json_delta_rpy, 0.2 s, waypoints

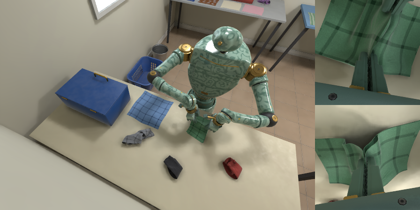R 478 3 53, 0 42 -91, -100 -1 0, 3. L 493 89 53, 0 -25 -97, -100 -1 1, 3. Base. Camera 1031 -47 960, -51 -23 -83, -42 91 1

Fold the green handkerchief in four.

{"right": {"position": {"x": 0.5, "y": -0.7, "z": 9.2}, "rotation": {"roll": -0.1, "pitch": -0.8, "yaw": -0.2}}, "left": {"position": {"x": -0.2, "y": 0.1, "z": 8.8}, "rotation": {"roll": 0.3, "pitch": 0.4, "yaw": -0.3}}, "base": {"forward": -0.6, "left": 0.1, "turn_left": 0.0}}
